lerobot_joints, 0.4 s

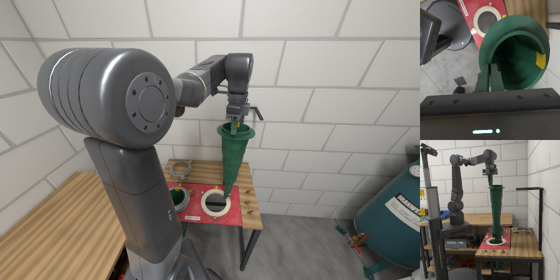R joints 57 15 67 0 97 -92, 241 -400 512, 0 -1 -100, 58 -81 1, 4. Torso joints 492. Camera -97 -52 793, 68 -47 -56, -57 -82 0
{"j1.pos": 56.8, "j2.pos": 15.5, "j3.pos": 67.3, "j4.pos": -0.4, "j5.pos": 96.5, "j6.pos": -92.4, "grip.pos": 3, "t1.pos": 492.5}

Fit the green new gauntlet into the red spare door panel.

{"j1.pos": 50.9, "j2.pos": 7.3, "j3.pos": 76.1, "j4.pos": 0.2, "j5.pos": 95.9, "j6.pos": -95.3, "grip.pos": 0, "t1.pos": 492.6}
